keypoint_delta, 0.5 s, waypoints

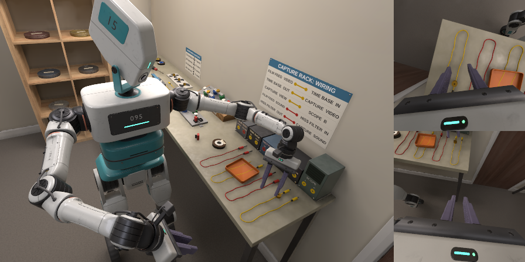R 24 685 377, 57 76 32, 49 0 -87, 24. L 353 731 655, -15 97 -19, -79 0 61, 51. Base. Camera 818, 4 57 82, 100 -7 0

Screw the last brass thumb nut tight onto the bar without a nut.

R500500500 L561521530537507550533507545 B500500500
